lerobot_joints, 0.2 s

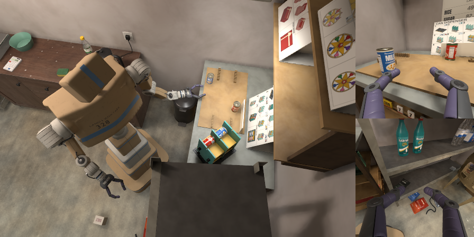R joints -34 -5 7 112 -14 -19 82, 333 -251 893, 85 11 -52, 17 -98 6, 40, tips 0 -29 146, 0 28 147. L joints -12 7 41 48 22 42 119, 181 690 872, 55 83 0, 83 -55 0, 65, tips 0 41 146, 0 -40 146. Torso joints 644. Base. Camera 719 -104 2306, -32 30 -90, 71 71 -1
{"right_j1.pos": -34.2, "right_j2.pos": -4.7, "right_j3.pos": 6.7, "right_j4.pos": 112.0, "right_j5.pos": -14.3, "right_j6.pos": -19.1, "right_j7.pos": 82.4, "right_grip.pos": 31, "right_thumb_x.pos": 0.0, "right_thumb_y.pos": -28.7, "right_thumb_z.pos": 145.8, "right_index_x.pos": 0.0, "right_index_y.pos": 27.6, "right_index_z.pos": 146.6, "left_j1.pos": -12.5, "left_j2.pos": 7.0, "left_j3.pos": 41.3, "left_j4.pos": 47.6, "left_j5.pos": 21.9, "left_j6.pos": 41.5, "left_j7.pos": 119.1, "left_grip.pos": 51, "left_thumb_x.pos": 0.0, "left_thumb_y.pos": 41.3, "left_thumb_z.pos": 146.5, "left_index_x.pos": 0.0, "left_index_y.pos": -40.0, "left_index_z.pos": 146.2, "t1.pos": 643.8, "forward.pos": 0.0, "left.pos": 0.0, "turn_left.pos": 0.0}

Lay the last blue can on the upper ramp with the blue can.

{"right_j1.pos": -34.2, "right_j2.pos": -4.7, "right_j3.pos": 6.7, "right_j4.pos": 112.0, "right_j5.pos": -14.3, "right_j6.pos": -19.1, "right_j7.pos": 82.4, "right_grip.pos": 32, "right_thumb_x.pos": 0.0, "right_thumb_y.pos": -28.1, "right_thumb_z.pos": 145.9, "right_index_x.pos": 0.0, "right_index_y.pos": 28.1, "right_index_z.pos": 146.1, "left_j1.pos": -12.3, "left_j2.pos": 7.2, "left_j3.pos": 41.4, "left_j4.pos": 47.1, "left_j5.pos": 21.9, "left_j6.pos": 41.8, "left_j7.pos": 119.1, "left_grip.pos": 52, "left_thumb_x.pos": 0.0, "left_thumb_y.pos": 41.1, "left_thumb_z.pos": 146.4, "left_index_x.pos": 0.0, "left_index_y.pos": -41.0, "left_index_z.pos": 146.2, "t1.pos": 643.8, "forward.pos": 0.0, "left.pos": 0.2, "turn_left.pos": 0.0}
